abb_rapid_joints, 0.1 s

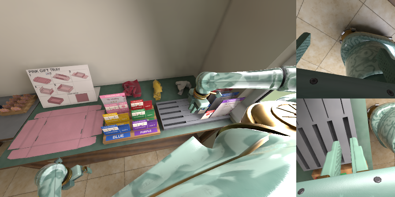R joints 77 99 -99 129 99 -81 -13, 266 -437 963, 0 0 -100, -93 37 0, 16. L joints 1 5 -1 95 41 -111 38, 346 264 736, 0 0 -100, 0 -100 0, 110. Torso joints 399. Base. Head -32 48. Camera 113 -42 1435, 57 -35 -74, -53 -85 0
T_ROB_R: MoveAbsJ [77.4,99.4,-98.7,128.9,98.8,-81.0,-13.1], vmax, fine, tool0;
T_ROB_R: g_MoveTo 16.0;
T_ROB_L: MoveAbsJ [0.8,5.4,-1.3,94.6,41.3,-110.8,37.7], vmax, fine, tool0;
T_ROB_L: g_MoveTo 110.0;
Set_torso [399.4];
Set_base [0.0,0.0,0.0];
Set_head [-32.0,48.0];

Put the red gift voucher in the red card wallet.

T_ROB_R: MoveAbsJ [80.0,106.4,-101.4,124.0,101.1,-78.9,-26.5], vmax, fine, tool0;
T_ROB_L: MoveAbsJ [0.8,5.2,-1.1,95.3,41.5,-111.7,38.0], vmax, fine, tool0;
Set_torso [396.3];
Set_base [-0.1,-0.1,0.0];
